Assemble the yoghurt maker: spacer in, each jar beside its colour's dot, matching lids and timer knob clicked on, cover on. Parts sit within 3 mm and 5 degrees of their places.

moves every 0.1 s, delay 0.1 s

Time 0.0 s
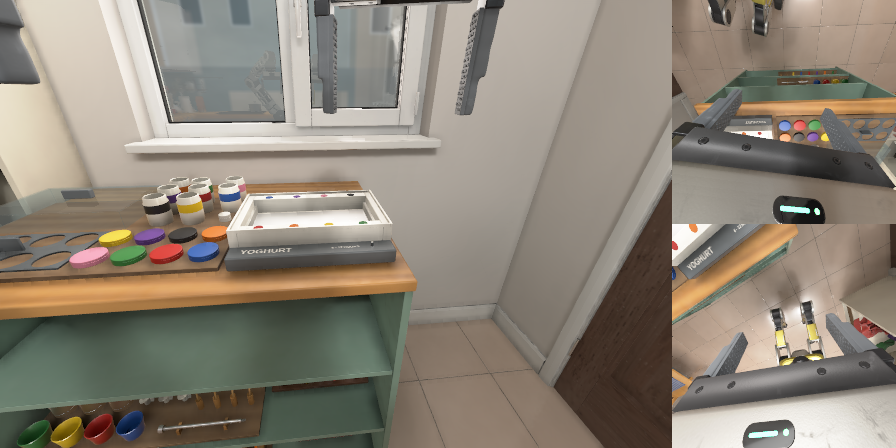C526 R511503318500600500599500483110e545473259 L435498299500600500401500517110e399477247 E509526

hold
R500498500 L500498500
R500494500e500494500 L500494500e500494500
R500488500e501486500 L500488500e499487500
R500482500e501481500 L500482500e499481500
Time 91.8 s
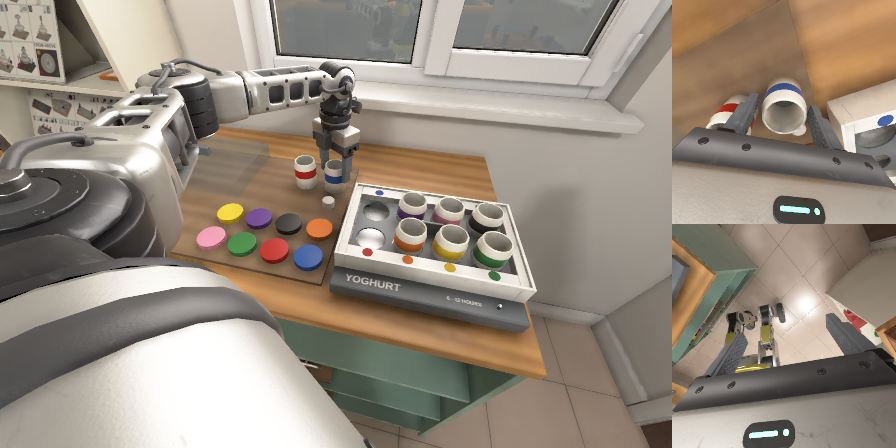C545 R596543226500600500570500428110e598506156 L497598393500600500566500425068e444537345 E546545

L500500500500500500475
hold
hold
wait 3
L500493500
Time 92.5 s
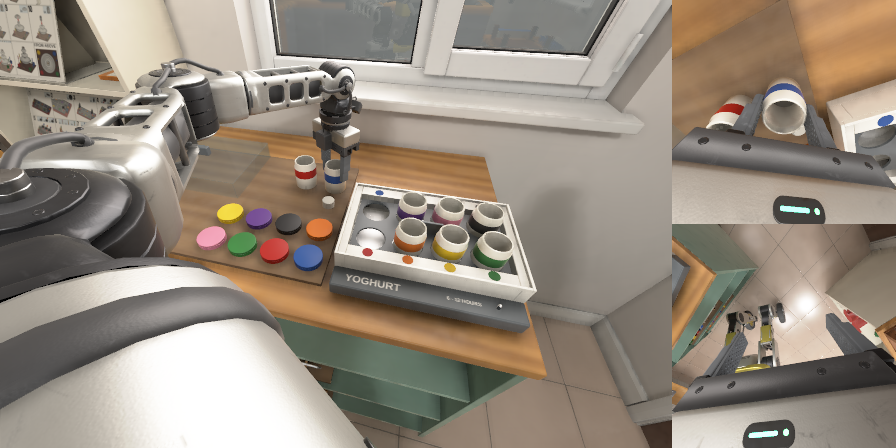C545 R596543226500600500570500428110e598506156 L497598393500600500566500425055e444537345 E546545

L501484499
L503470496
L507461490
L514462478
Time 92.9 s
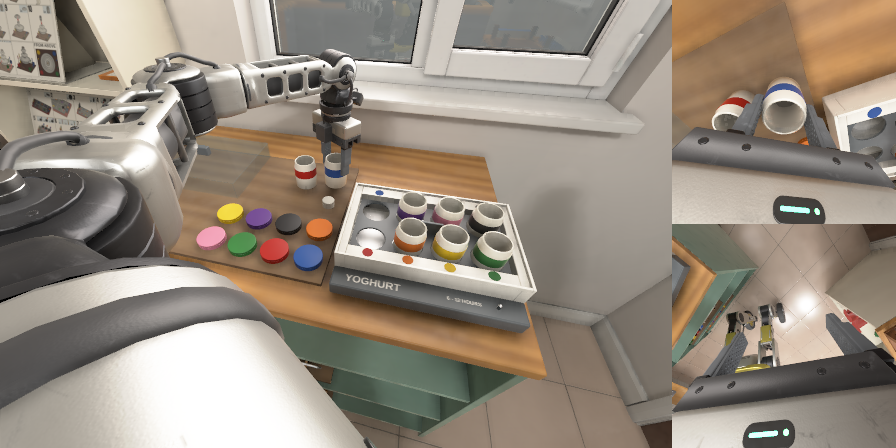C545 R596543226500600500570500428110e598506156 L498589392500600500566500425055e443533345 E546545

L521468468500500500500e499488501
L525476461e503490500
L528483458
L528486458
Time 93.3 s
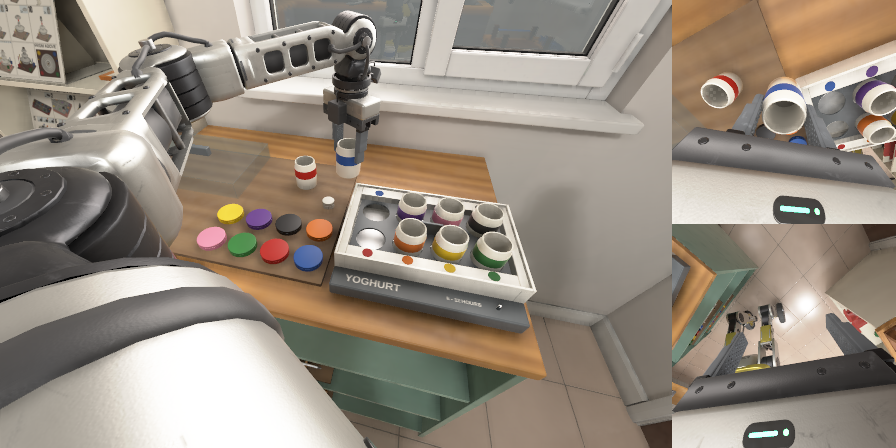C545 R596543226500600500570500428110e598506156 L508576377500600500566500425055e444529345 E546545

L527486459
L522491465
L516497475
L509505487
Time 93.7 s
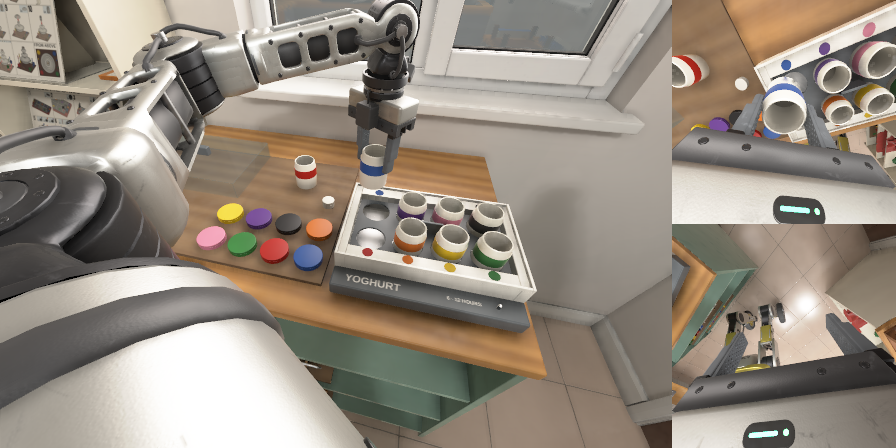C545 R596543226500600500570500428110e598506156 L517571362500600500566500425055e448528346 E546545

L503510495
L500508499
hold
hold
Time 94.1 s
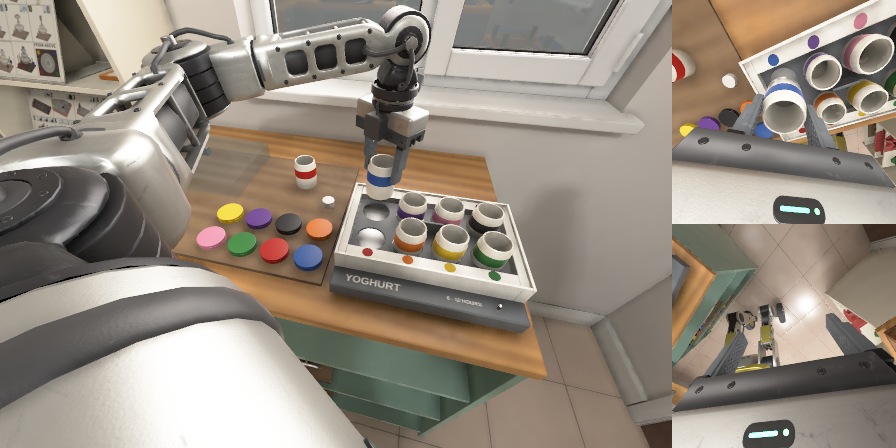C545 R596543226500600500570500428110e598506156 L520574358500600500566500425055e450529346 E546545

hold
hold
L501505501
L501513501
L500521500
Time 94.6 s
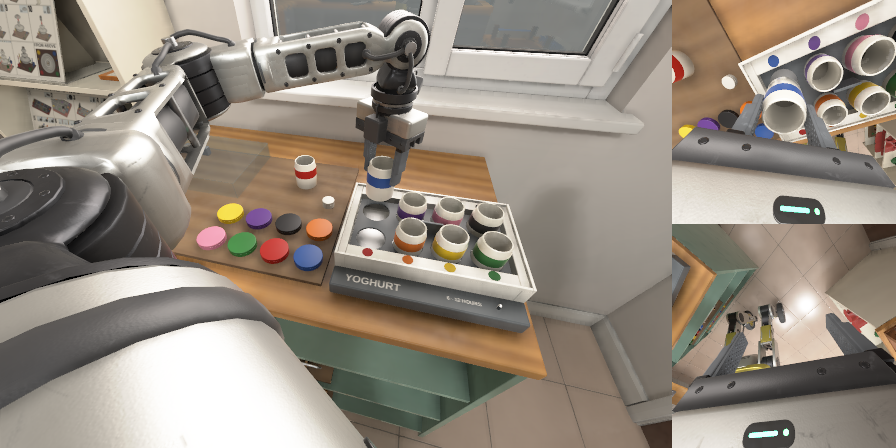C545 R596543226500600500570500428110e598506156 L520577359500600500566500425055e450530346 E546545

L500526500
L500524500
L500519500
L500517500
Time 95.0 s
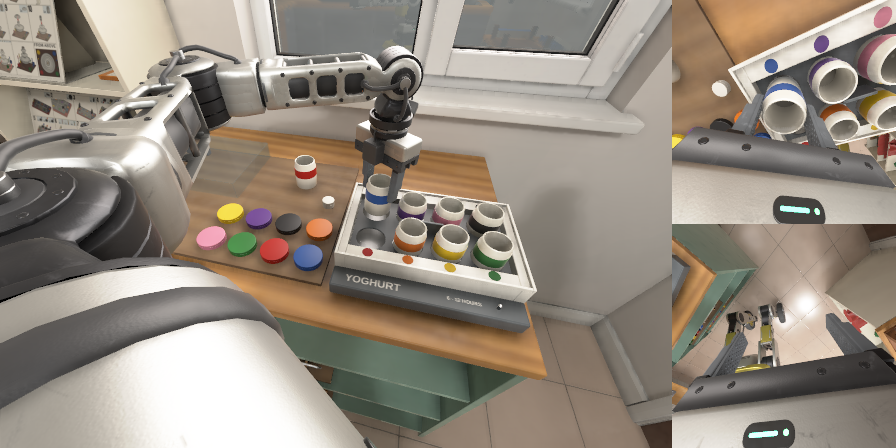C545 R596543226500600500570500428110e598506156 L520587358500600500566500425055e449534346 E546545

L499516500
L500513500
L500509500
L500505500
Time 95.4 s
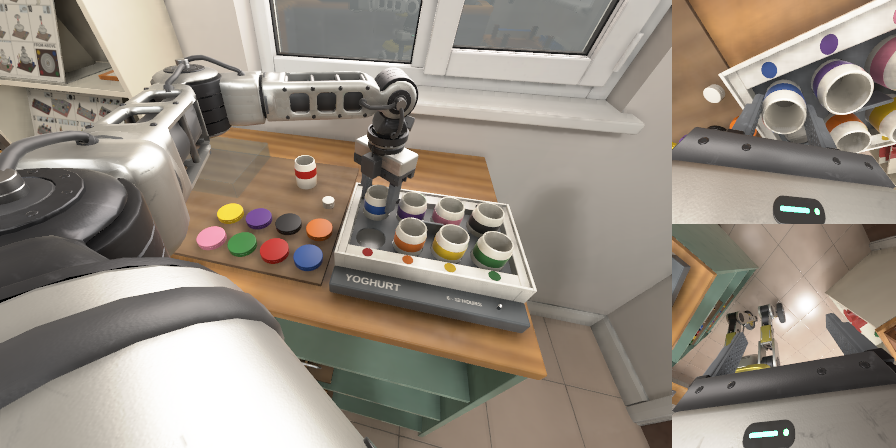C545 R596543226500600500570500428110e598506156 L520593359500600500566500425055e449536346 E546545

hold
hold
L500500500500500500510
L500500500500500500509
hold
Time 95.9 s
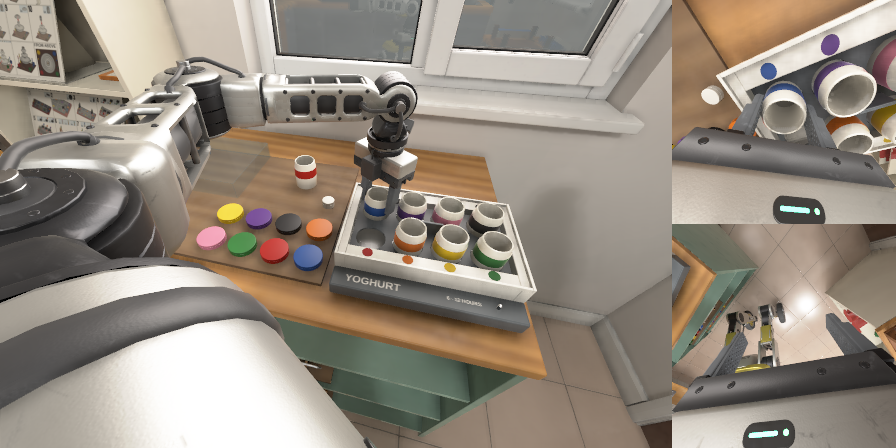C545 R596543226500600500570500428110e598506156 L520593359500600500566500425065e449536346 E546545

hold
L500499500
L500493500e499495500
L500485500e501490501
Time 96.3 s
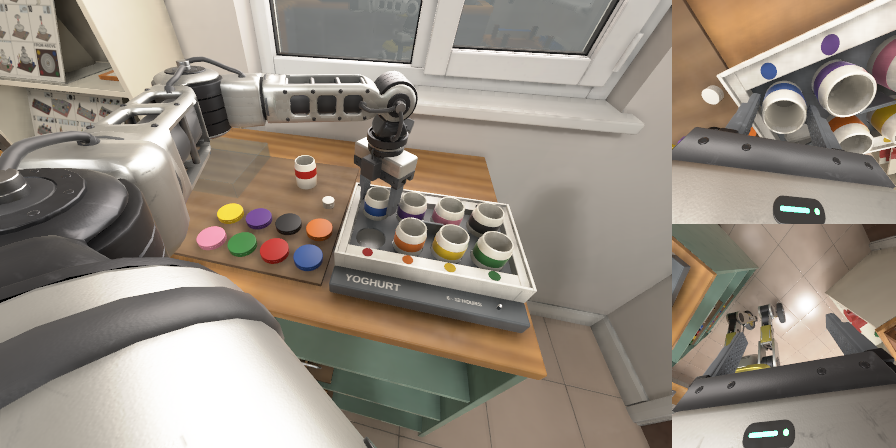C545 R596543226500600500570500428110e598506156 L520593359500600500566500425064e449536346 E546545

L499474501e501488501
L497466502e499490500
L491470509
L482482517500500500504
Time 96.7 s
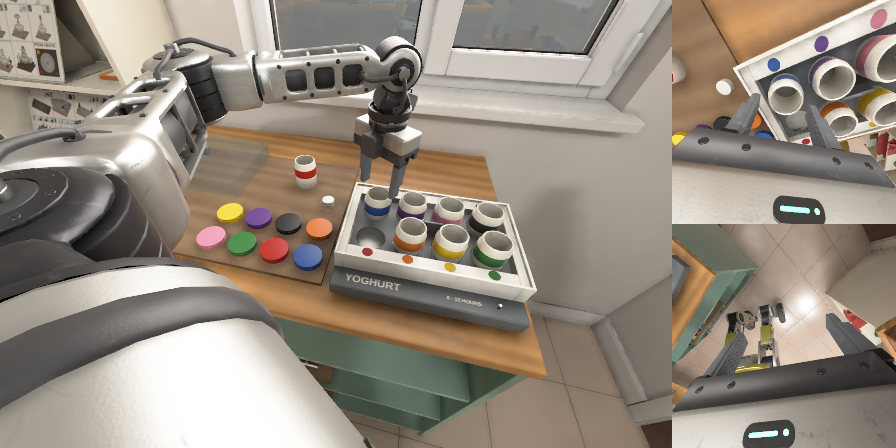C545 R596543226500600500570500428110e598506156 L518580360500600500566500425064e448531346 E546545

L473494526
L465501532
L462505535
L462506535
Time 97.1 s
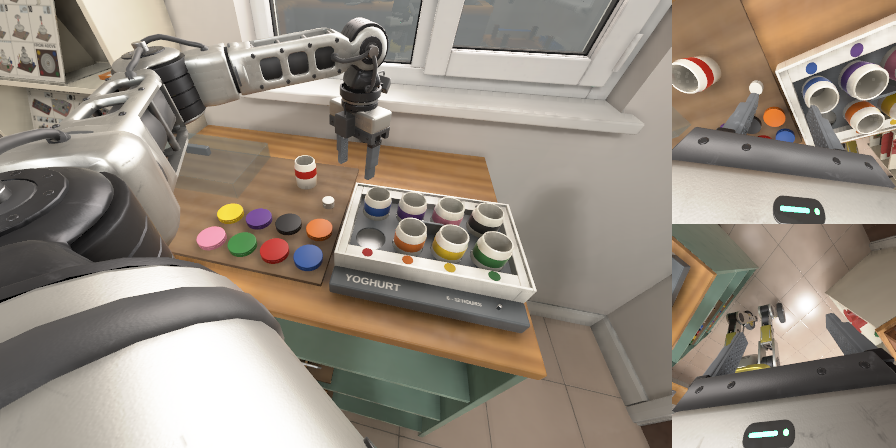C545 R596543226500600500570500428110e598506156 L504579374500600500566500425068e439531344 E546545

L462505536
L462505536
L463505534
L466505532
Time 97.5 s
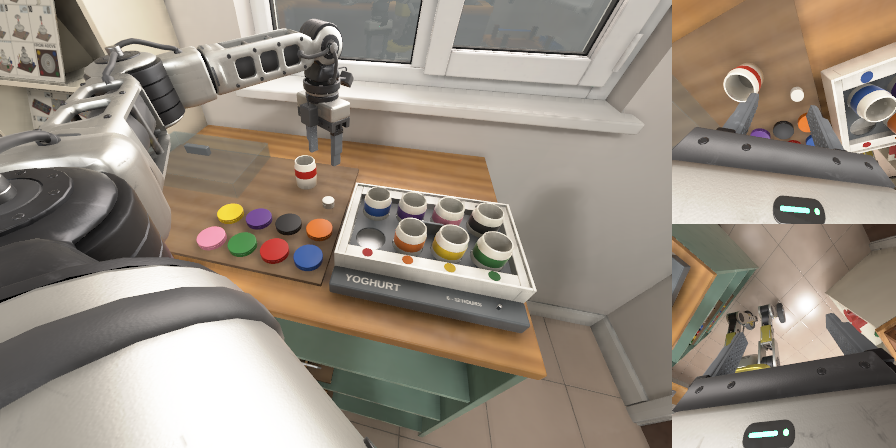C545 R596543226500600500570500428110e598506156 L487582389500600500566500425068e433531342 E546545

L473507526
L480510519
L489511510
L497511503
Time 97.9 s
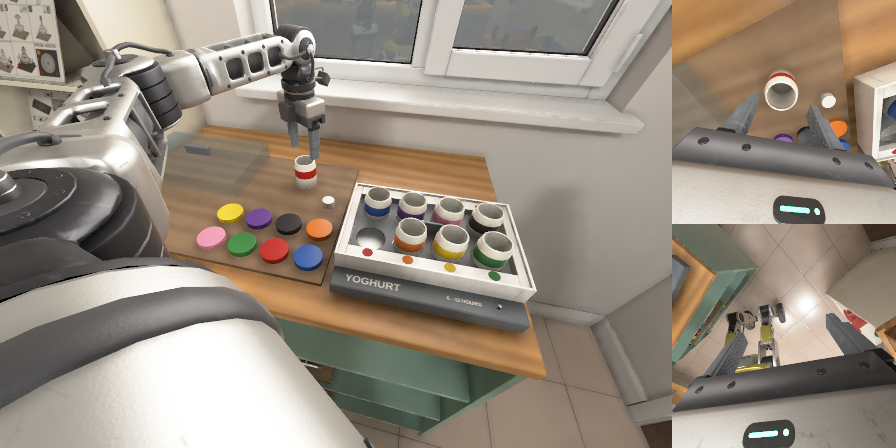C545 R596543226500600500570500428110e598506156 L478585398500600500566500425068e433532342 E546545

L500507500
hold
hold
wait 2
L501506500
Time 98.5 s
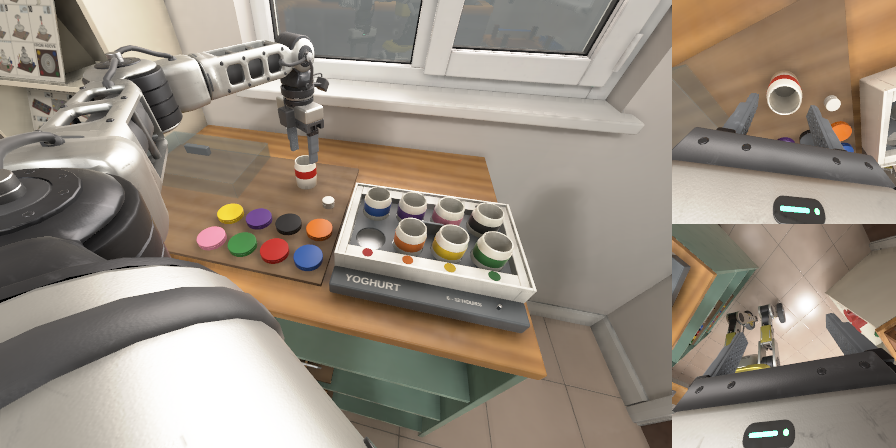C545 R596543226500600500570500428110e598506156 L478587398500600500566500425068e433533342 E546545

L501513500
L500520499
L500522500
L500518500
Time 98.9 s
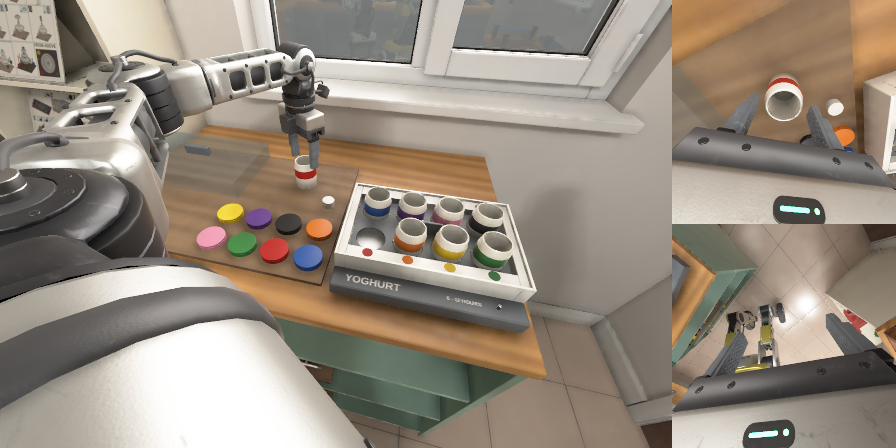C545 R596543226500600500570500428110e598506156 L478594398500600500566500425068e433535342 E546545

L500511500
L500505500
hold
hold
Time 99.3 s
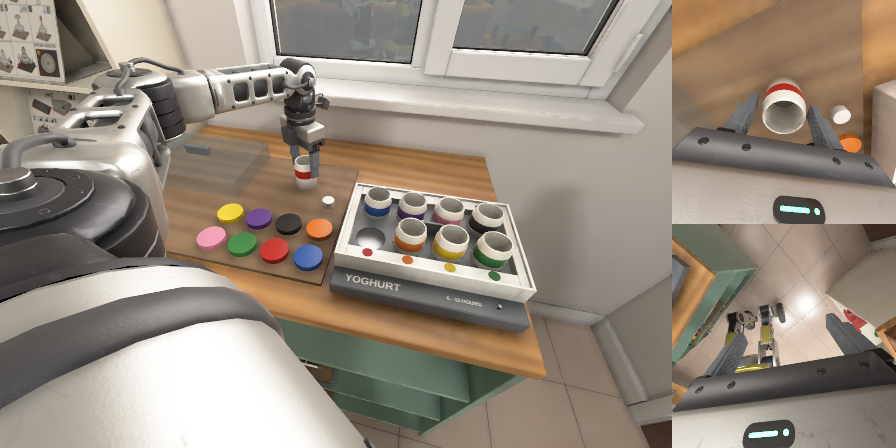C545 R596543226500600500570500428110e598506156 L478598398500600500566500425068e433536342 E546545

L500500500500500500475
hold
hold
hold
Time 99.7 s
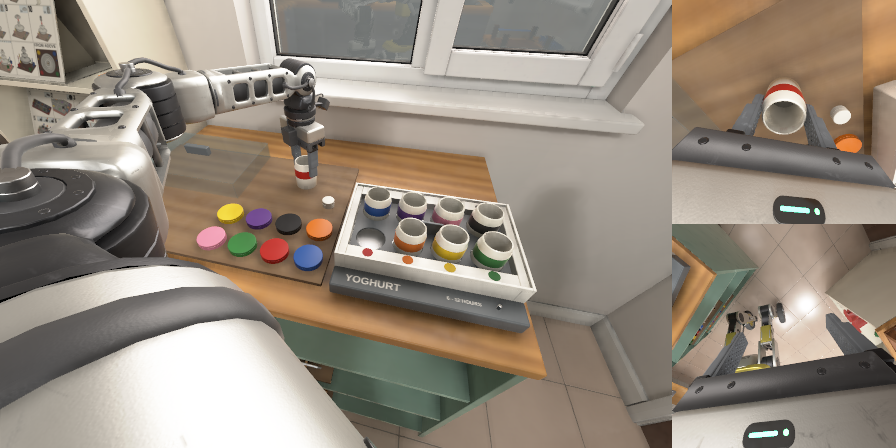C545 R596543226500600500570500428110e598506156 L478598398500600500566500425055e433536342 E546545

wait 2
L500493500
L501486499e498491500
L504476494e497491499
L508469488e494492498
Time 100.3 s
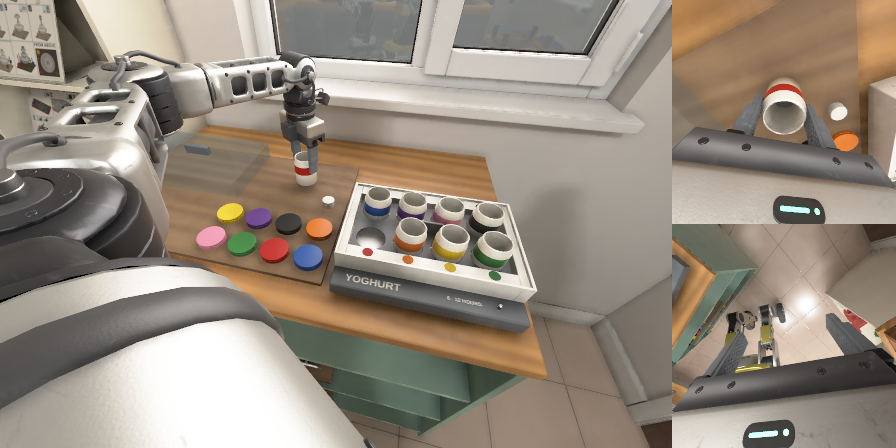C545 R596543226500600500570500428110e598506156 L479592397500600500566500425055e432533342 E546545

L514473476
L522480466
L525484461
L526485459
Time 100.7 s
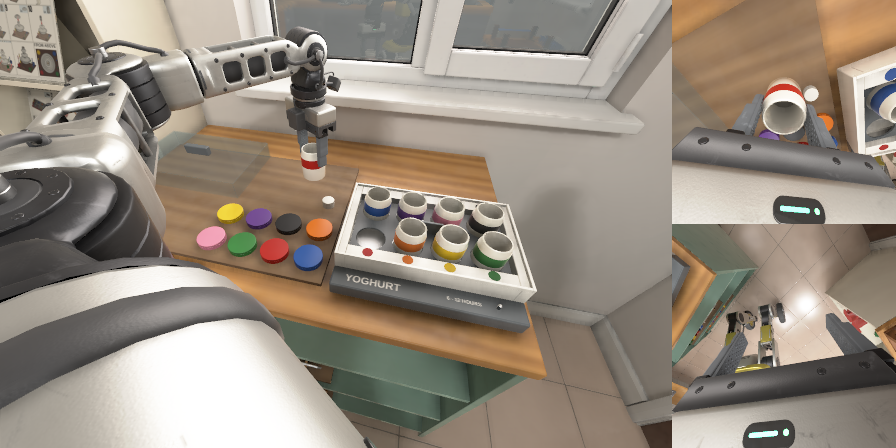C545 R596543226500600500570500428110e598506156 L487582383500600501566501425055e429531340 E546545

L527485458
L527485458
L527485459
L527485459
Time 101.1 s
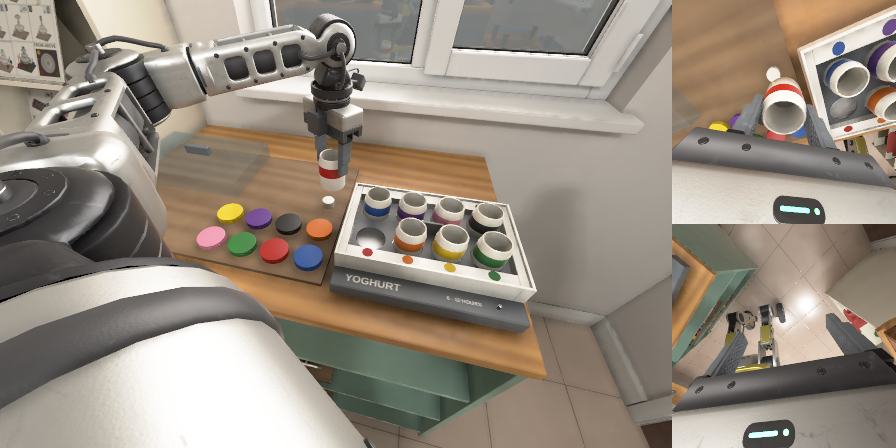C545 R596543226500600500570500428110e598506156 L499576365500600501566500425055e432530341 E546545

L526485458
L526485459e519492506
L525487462
L522490466
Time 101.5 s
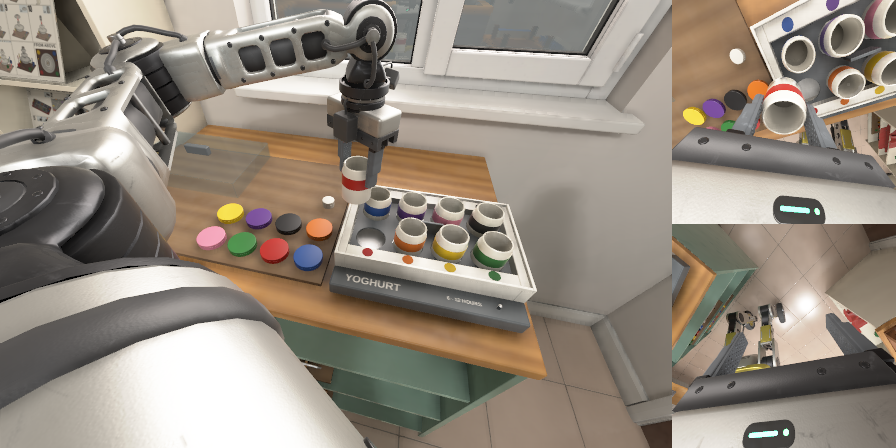C545 R596543226500600500570500428110e598506156 L510569347500600501566500425055e439527344 E546545

L516501475
L510511484
L505514492
L502512498
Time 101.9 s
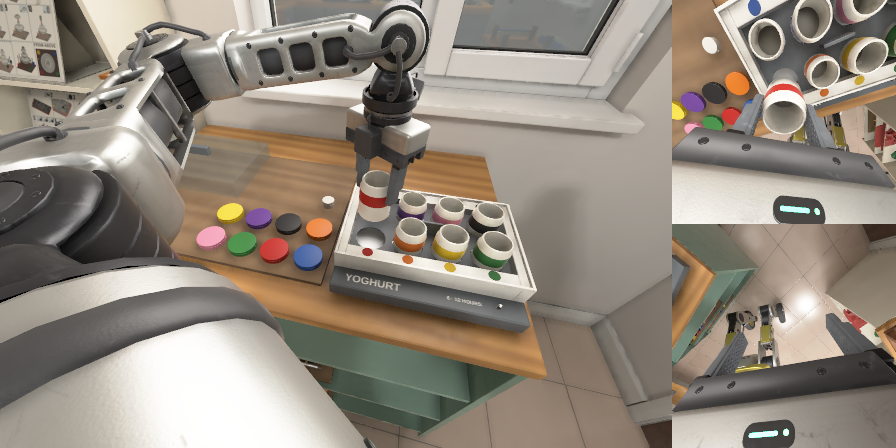C545 R596543226500600500570500428110e598506156 L515571339500600500566500425055e444528345 E546545

L500507500
hold
hold
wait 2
L500506500
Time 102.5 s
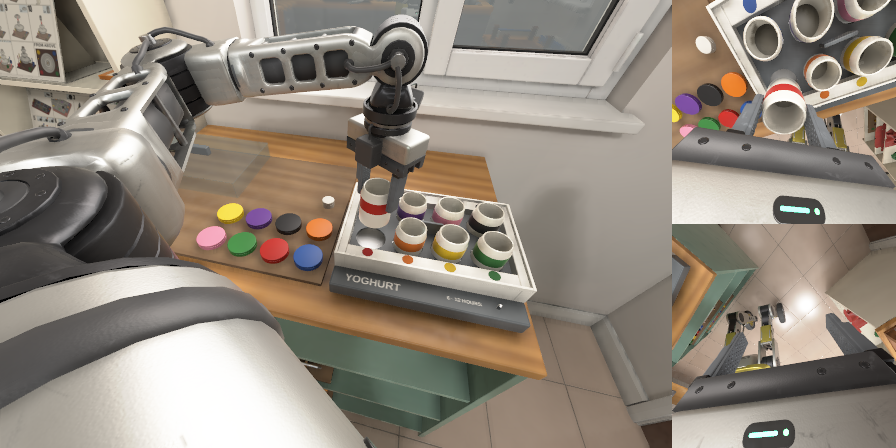C545 R596543226500600500570500428110e598506156 L515574339500600500566500425055e444529345 E546545

L500513500
L499521500
L499526500
L499525500
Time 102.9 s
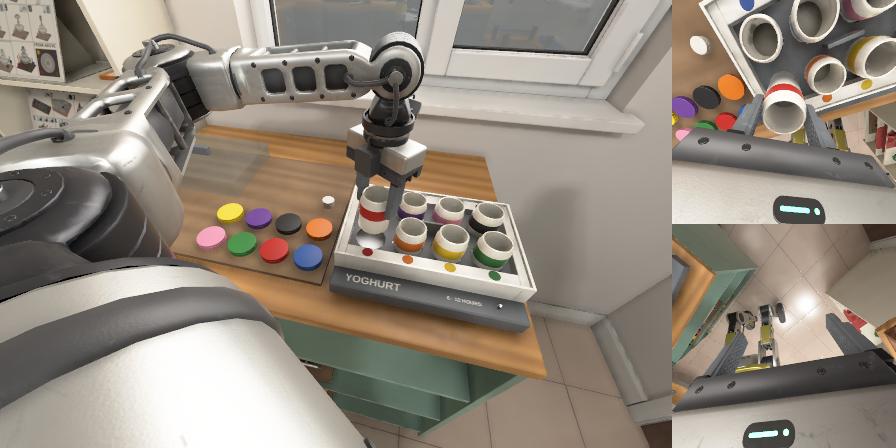C545 R596543226500600500570500428110e598506156 L515581339500600500566500425055e443532345 E546545

L500520500
L500517500
L500516500
L501513500
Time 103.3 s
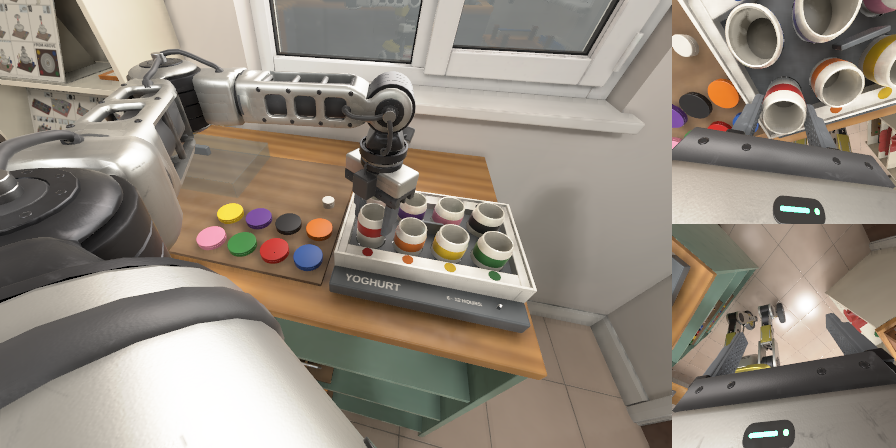C545 R596543226500600500570500428110e598506156 L515589339500600500566500425055e443534345 E546545

L500509500
L500504500
hold
hold
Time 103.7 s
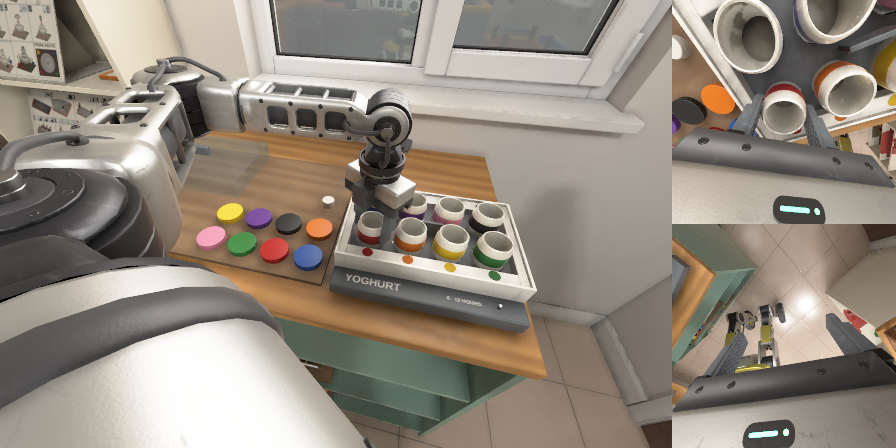C545 R596543226500600500570500428110e598506156 L515593339500600500566500425055e443536345 E546545

L500500500500500500510
L500500500500500500509
L500499500
L500494500
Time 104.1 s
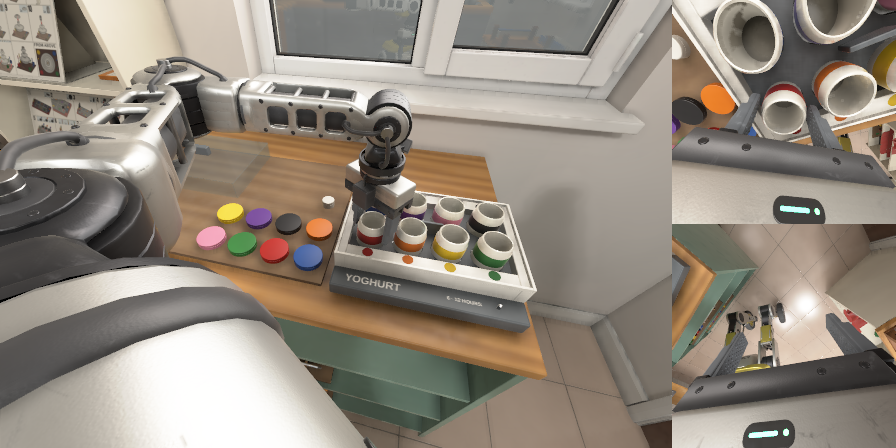C545 R596543226500600500570500428110e598506156 L515593339500600500566500425064e443535345 E546545

L500487500
L499476500
L498468501
L492473503500501500500
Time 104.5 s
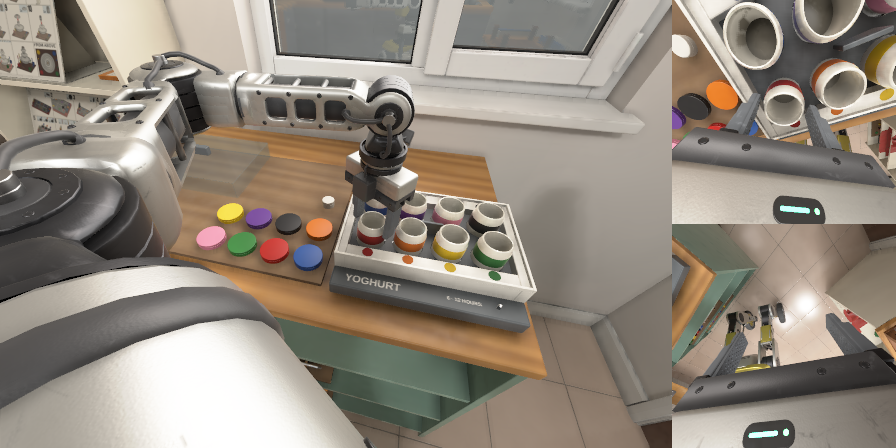C545 R596543226500600500570500428110e598506156 L515585339500600500566500425064e443533345 E546545

L483483507500502500506
L471496512500504501500
L463507516500505501500
L458513518500505500500
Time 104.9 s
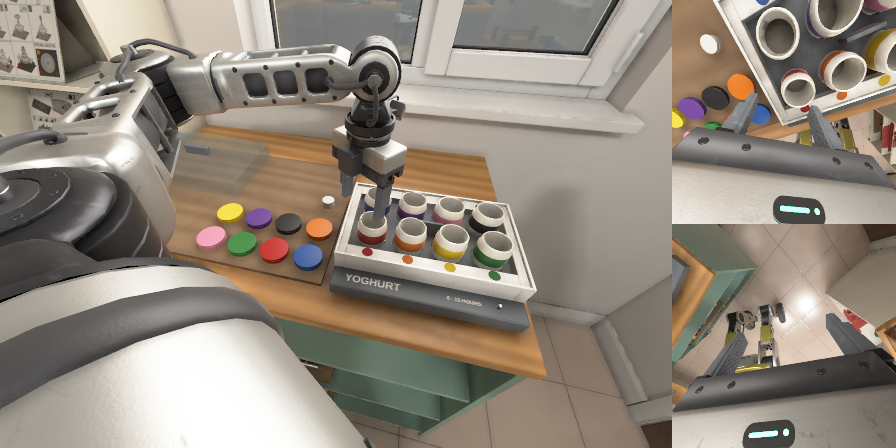C545 R596543226500600500570500428110e598506156 L505580343500600500563500422070e432532341 E546545

L456514519500505500500
L456515519500506500500
L457515519500506500500
L458517518500506500500
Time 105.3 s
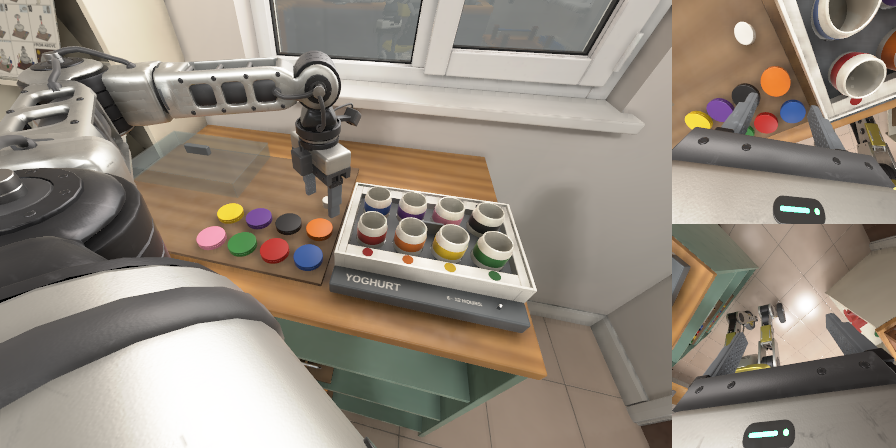C545 R596543226500600500570500428110e598506156 L486586352500600500556500417070e415531331 E546545

L462520516500505500500
L474525511500503500500
L486527506
L494522502
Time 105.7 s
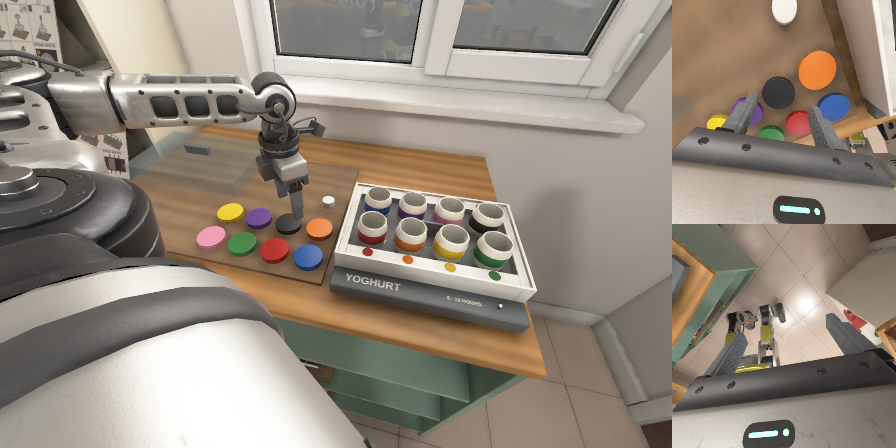C545 R596543226500600500570500428110e598506156 L472596358500600500551500414070e409530326 E546545

L499514500
L500507500
hold
hold
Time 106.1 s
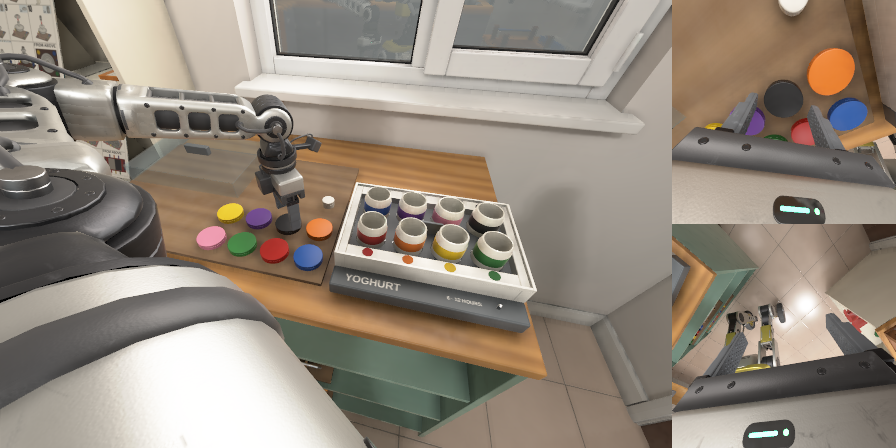C545 R596543226500600500570500428110e598506156 L471602358500600500551500414070e409530326 E546545

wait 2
L500503500
L500507500
L500511500
L500513499
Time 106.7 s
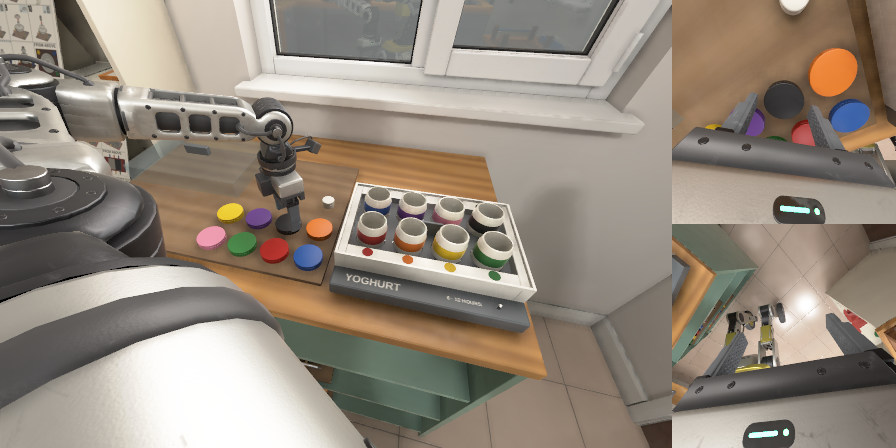C545 R596543226500600500570500428110e598506156 L471603358500600500551500414070e409530326 E546545

L499511499
L499506500
L500502500
hold
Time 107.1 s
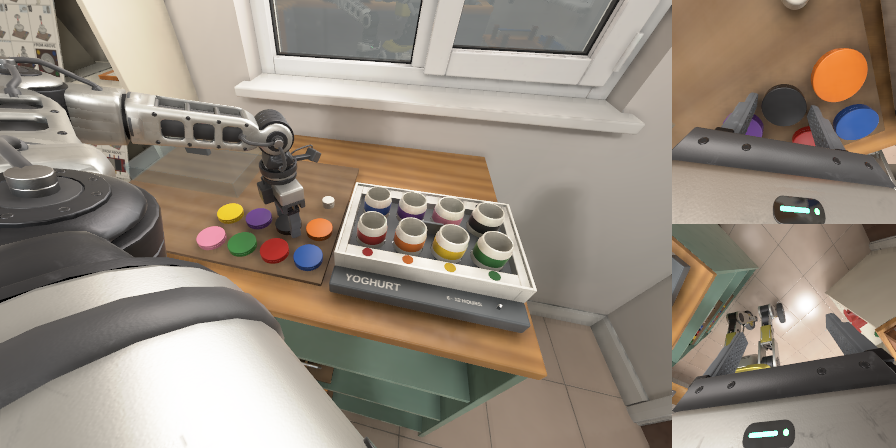C545 R596543226500600500570500428110e598506156 L471608358500600500551500414070e410531327 E546545

L500500500500500500476
hold
hold
hold
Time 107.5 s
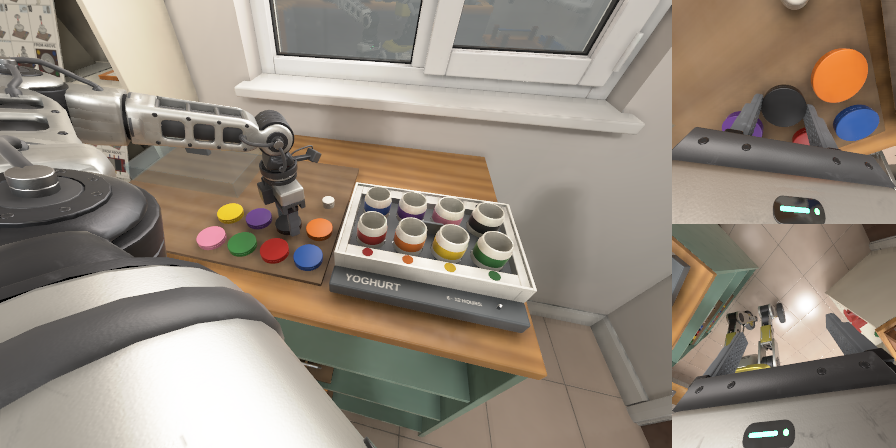C545 R596543226500600500570500428110e598506156 L471608358500600500551500414057e410531327 E546545

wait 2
L500494500
L501485500
L504472500
L508462499
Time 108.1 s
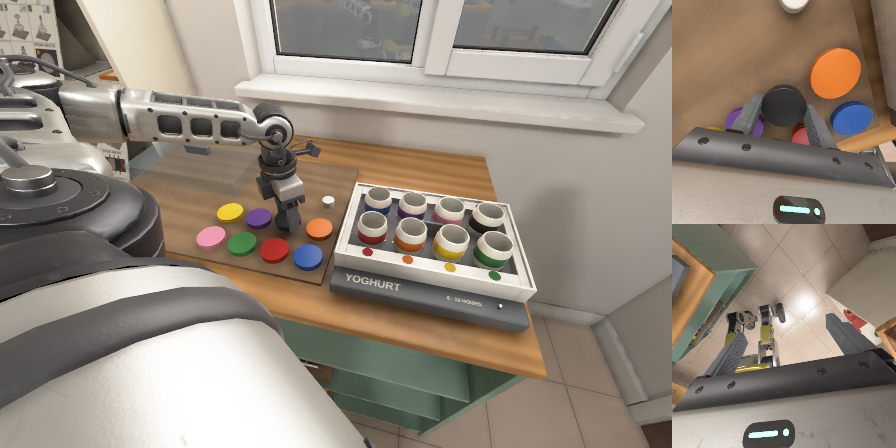C545 R596543226500600500570500428110e598506156 L472601358500600500551500414057e409530326 E546545

L518460498
L530463496
L540472495
Re500500499 L547482495e537501527
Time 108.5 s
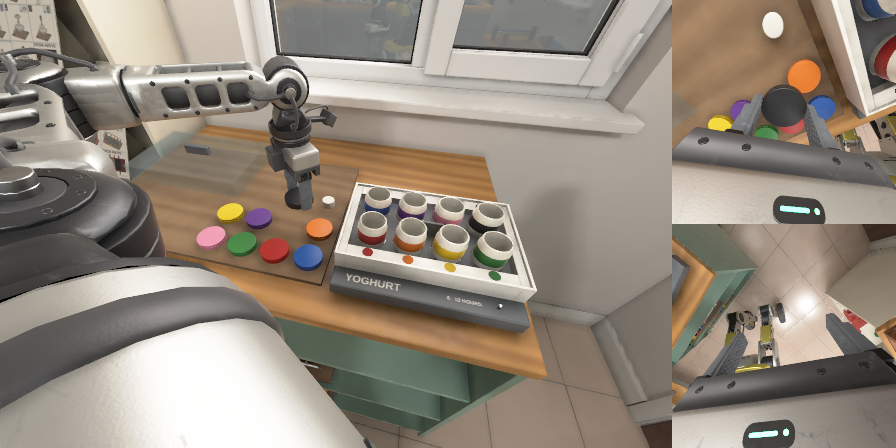C545 R596543226500600500570500428110e598506156 L481586356500600500551500414057e412530329 E546545

L550490495
L551493495
L551496494
L551495494
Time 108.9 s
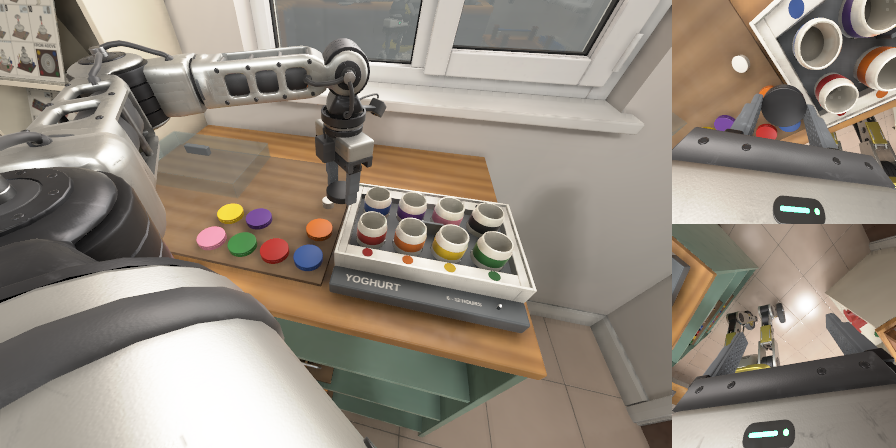C545 R596543226500600500570500428110e598506156 L503582354500600500551500414057e430531341 E546545

L551494494
L551495494
L551495494
L551494494
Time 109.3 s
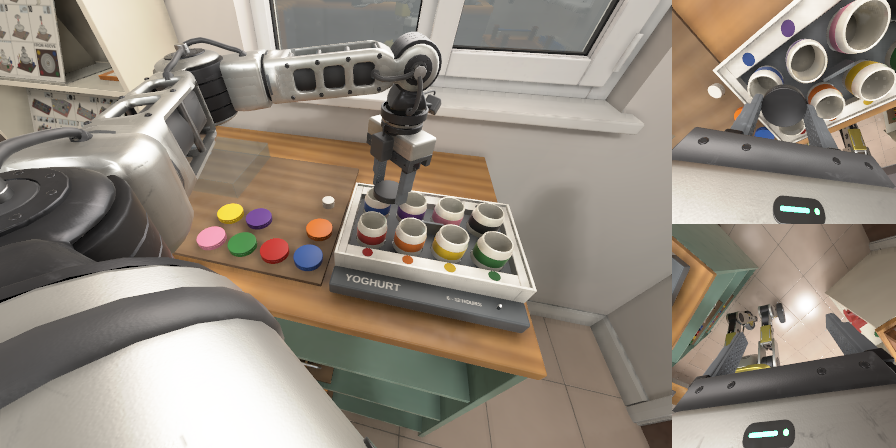C545 R596543226500600500570500428110e598506156 L529579351500600500551500414057e458532347 E546545

L552494494
Re500500500 L552495494e551493494
L551495495
L550495495
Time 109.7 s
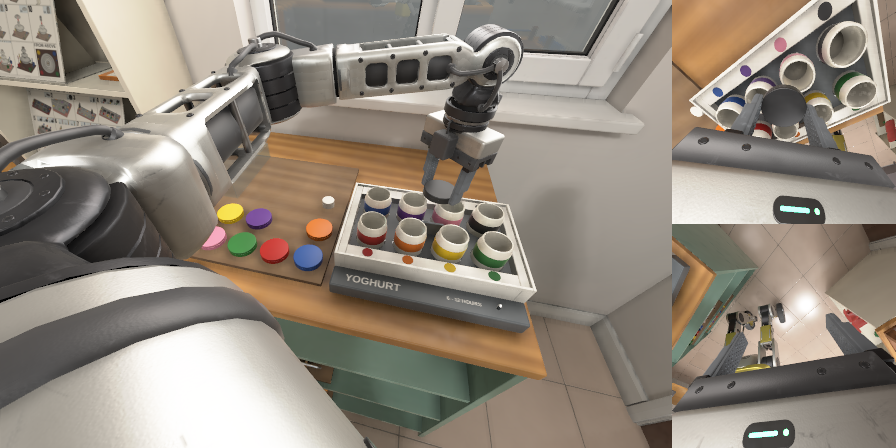C545 R596543226500600500570500428110e598506156 L549577348500600500551500414057e475530346 E546545

L548496495
L544498496
L532506497
L520514498
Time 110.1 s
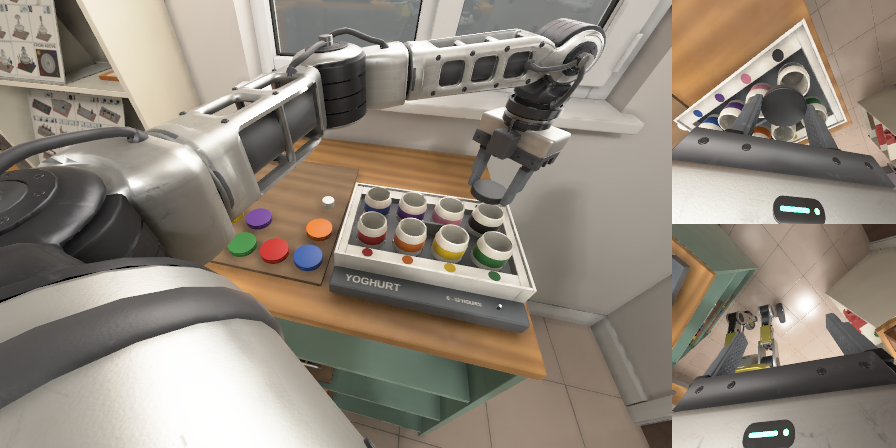C545 R596543226500600500570500428110e598506156 L570577346500600500551500414057e499528336 E546545

L509516500
L503513501
L500508501
hold
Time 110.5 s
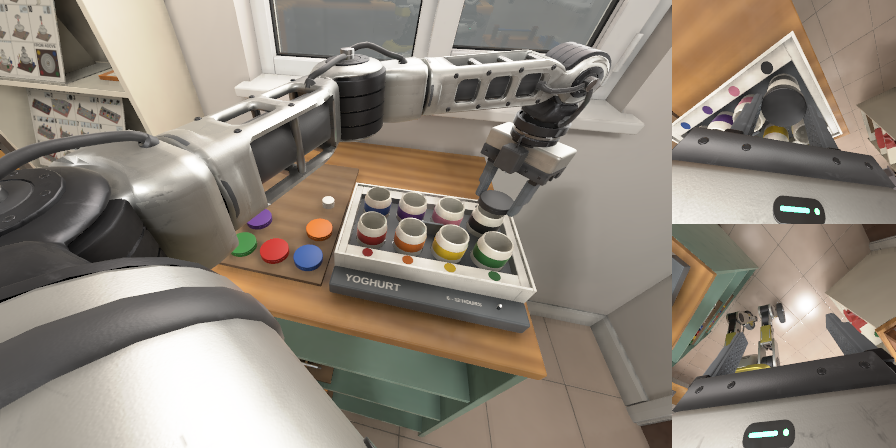C545 R596543226500600500570500428110e598506156 L573582346500600500551500414057e502531335 E546545

hold
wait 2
L500504499
L499510499
L499513499
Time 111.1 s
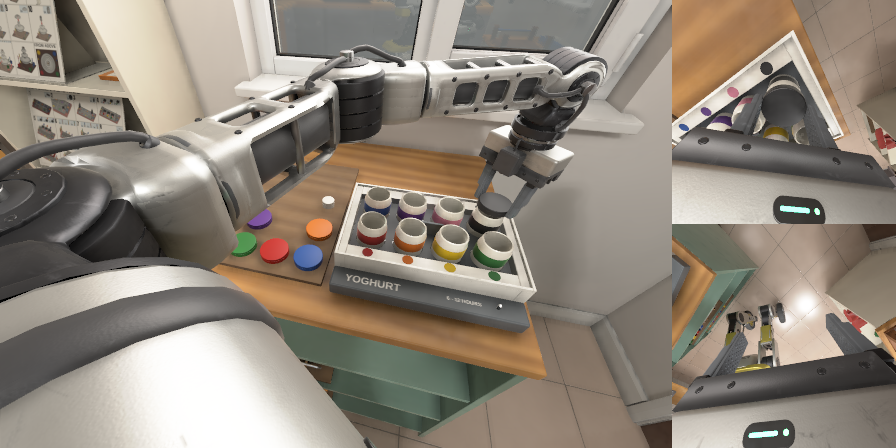C545 R596543226500600500570500428110e598506156 L573584346500600500551500414057e501531335 E546545

L500514500
L500513500
L500512500
L500512500
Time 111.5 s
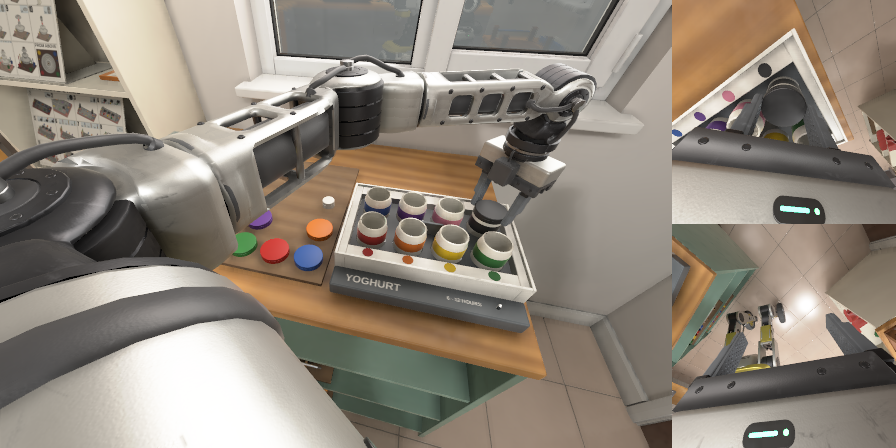C545 R596543226500600500570500428110e598506156 L573587346501600500551500414057e501534335 E546545

hold
hold
L500505500
L500498500
L500497499
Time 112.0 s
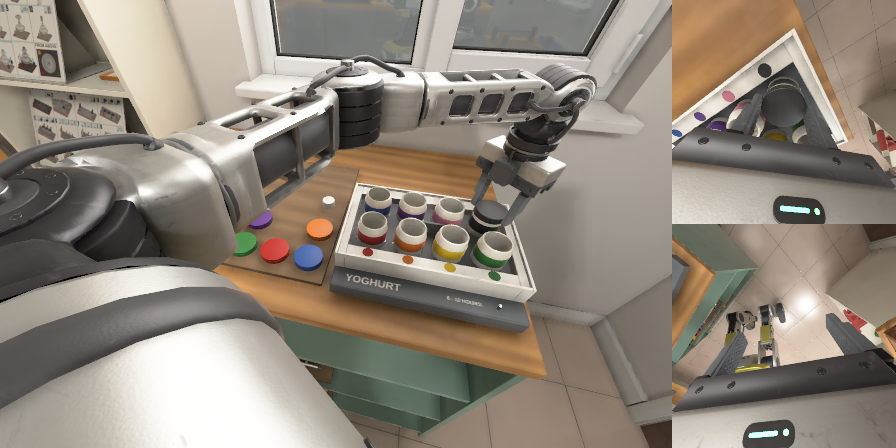C545 R596543226500600500570500428110e598506156 L573587346500600500551500414057e501533335 E546545

hold
hold
hold
hold
L500501501
